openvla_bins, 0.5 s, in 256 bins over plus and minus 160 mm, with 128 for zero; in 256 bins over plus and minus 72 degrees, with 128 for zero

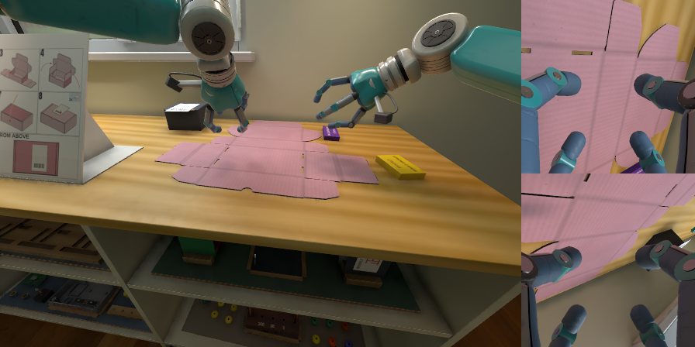R 159 -150 470, -68 31 66, -51 -85 -13, 56, tips 0 -35 123, 35 0 123, 0 35 123, -35 0 123. L -73 -129 454, -1 33 94, -72 -66 22, 56, tips 0 34 123, 35 0 123, 0 -35 123, -34 0 123. Base. Head 0 31. Camera 223, 0 -86 -52

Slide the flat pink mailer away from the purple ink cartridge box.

150 121 137 146 141 97 202 128 109 128 146 128 128 128 147 128 109 128 128 92 92 167 148 134 92 205 128 147 128 148 128 128 128 108 128 107 128 128 128 128 128 128 128
